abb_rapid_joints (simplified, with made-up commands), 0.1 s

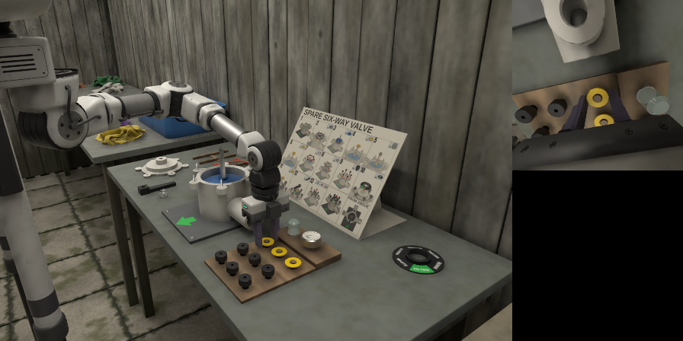R joints -21 89 105 112 97 76 6, 611 -250 789, 0 0 -100, 99 -14 0, 37. Torso joints 637. Base. Camera 50 -892 1310, 60 72 -37, 76 -65 -3
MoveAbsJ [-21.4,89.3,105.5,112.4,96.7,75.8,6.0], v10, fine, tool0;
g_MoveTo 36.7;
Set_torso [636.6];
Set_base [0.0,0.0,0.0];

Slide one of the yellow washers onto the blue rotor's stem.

MoveAbsJ [-22.2,90.5,104.2,113.3,95.3,76.6,6.2], v60, fine, tool0;
g_MoveTo 25.8;
Set_base [0.1,0.0,0.0];
